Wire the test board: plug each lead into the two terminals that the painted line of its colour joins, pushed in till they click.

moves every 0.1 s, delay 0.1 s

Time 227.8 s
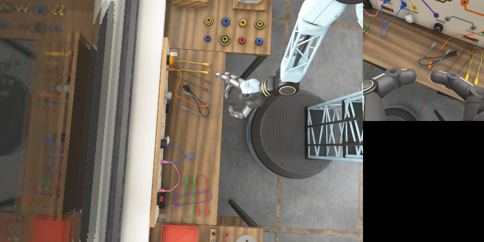C585 R553820298436574480469498595024t500475658i530624657m500522660r470624657e600659346

R495509518500480500500e525508531
R495509518501481499500e527512532
R494509517501482500500e531517536
R495508516500484500500e537523541
R497507513499486500500e540528542
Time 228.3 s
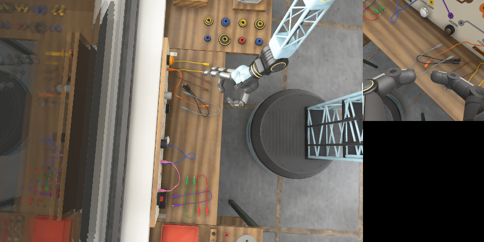C585 R551825306446575461438497579024t500475658i530624657m500522660r470624657e613665363

R497505510500489500500e541531540
R495505511501492501500e523521523
R495506511501493501500e488499492
R496505508500491500500e462482468
R495505508500487500500e456481461
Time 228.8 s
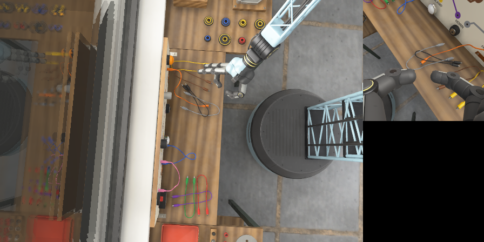C585 R549829312454575453425496566024t500475658i530624657m500522660r470624657e624674376

R495505513501485500500e461489465
R496508516501483500500e462496466
R494508517501482500500
R493509516501481500500
R494510517501481500500
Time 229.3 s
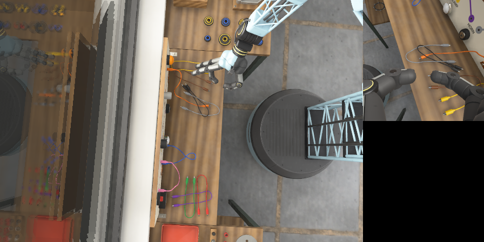C585 R546832319469575442409495541024t500475658i530624657m500522660r470624657e604669358

R495510518501481500500
R494510517501481500500e481519487
R493509517501482500500e484520490
R494510518501482500500e485522491
R493509517501481501500
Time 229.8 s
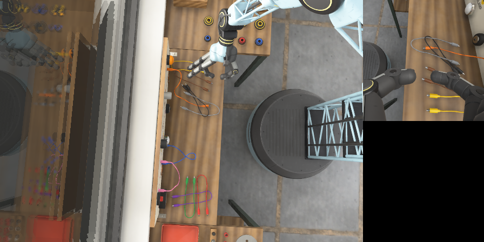C585 R544837328491576436400494508024t500475658i530624657m500522660r470624657e593678349

R494510517501481501500e482525486
R494509516500481501500e480525481
R494510517501482500500e479527479
R494510517501482500500e479530478
R494510517500482501500e482531479
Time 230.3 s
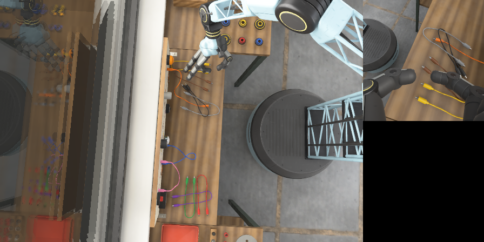C585 R541842338512577437404493473024t500475658i530624657m500522660r470624657e583691341

R494510517500481501500e484533480
R493511517501481501500e486534482
R491513517501481501500
R489516517500482501500
R487519516500483500500e493553483
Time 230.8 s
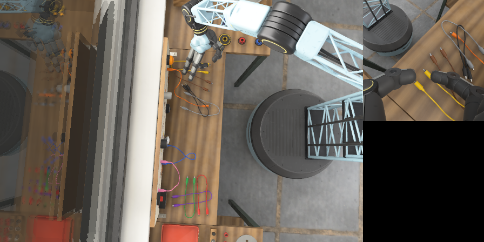C585 R537848347532577445419491442024t500475658i530624657m500522660r470624657e576709332

R485520515500485500500e497556483
R483520511501486501500e502556491
R487518511501490501500e508550499
R489516509500493501500e512549502
R490513506500495501500e515549506
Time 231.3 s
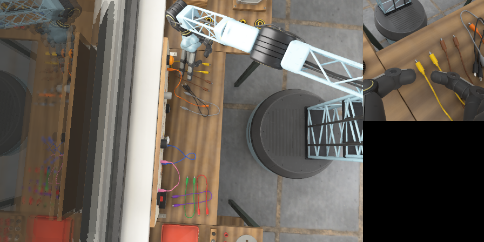C585 R530857354544577454436491424024t500475658i530624657m500522660r470624657e576738327

R494508502500496501500e512533505
Re504511502
hold
R499500500500501500500
R499500500
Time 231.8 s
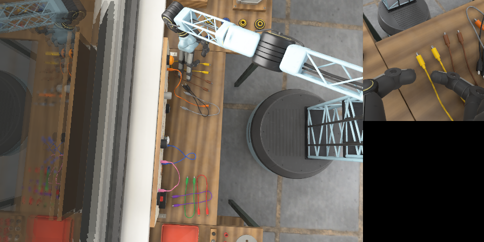C585 R528860355545577456440491421024t500475658i530624657m500522660r470624657e581751329

hold
R501500499
R506504496
R511509492e485481484
R514511491e486483482
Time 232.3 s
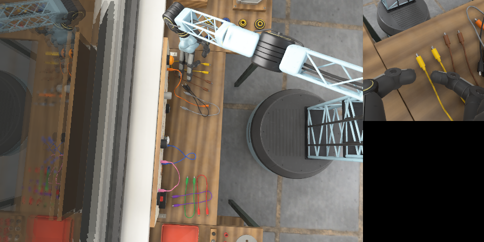C585 R529861354545577455439490421024t500475658i530624657m500522660r470624657e580750328

R512512492501500500500
R508512495
R504511498
R501506499
hold
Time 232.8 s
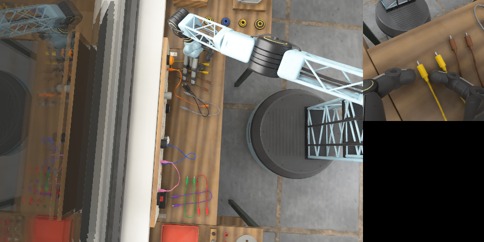C585 R534867351545578456439490421024t500475657i530624657m500522660r470626655e576746323

R500503499t500503501m500497500
Rt500505501m500495500
Rm500495500
Rm500495500
Rt500503501m500495500
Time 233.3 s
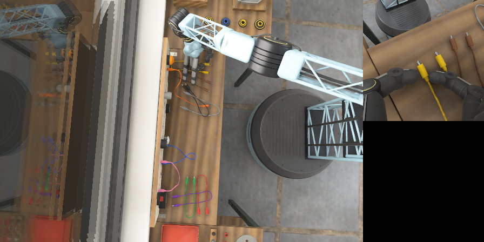C585 R534867351545578456439490421015t500479657i530624657m500518660r470627655e576746323

Rm500495500
Rt500503500m500495500
Rt500504500m500495500
Rt500501500m500500499
Rt500502499i500498502m500495497r500497503
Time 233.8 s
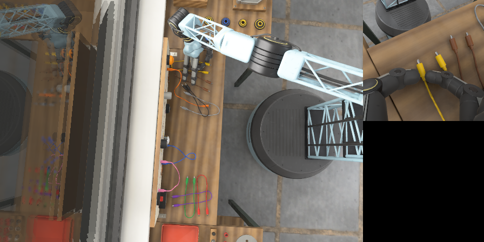C585 R534867351545578456439490421007t500482658i530624657m500512661r470626655e576746323

R500499498t500502499i500496503m500494497r500496504
R500491498t500503499i500495504r500495504
R500484499i500495504m500494497r500495505
R501481500t500504498i500495504m500493497r500496504
R501485500t500505497i500494505m500492496r500493506
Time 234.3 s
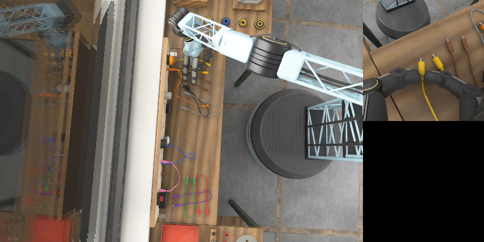C585 R534863351545578456439490421005t500483658i530619661m500511660r470622660e574742321

R500492500t500506497i500493505r500494505
Ri500492505m500491495
Rt500507497i500493505m500490495r500498502
Rt500507496i500492505m500489494r500498501
R499497501500503499500t500508496i500493504m500488494r500498501
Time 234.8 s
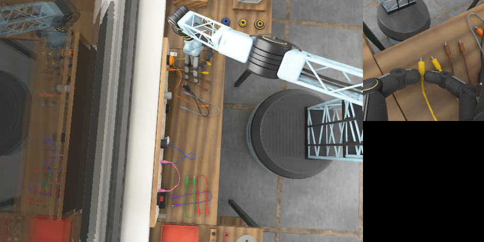C585 R534860351545578456439491421004t500483658i530609669m500510660r470614666e573738320

R498493502500508498500t500509495i500494503m500487493r500497502
R497488503500513498500i500494503r500493504
R497485504499517497500i500495503m500486492r500492505
R497483504498519497500t500510494i500495503m500485491r500493504
R498484505498519497500i500496502r500493504
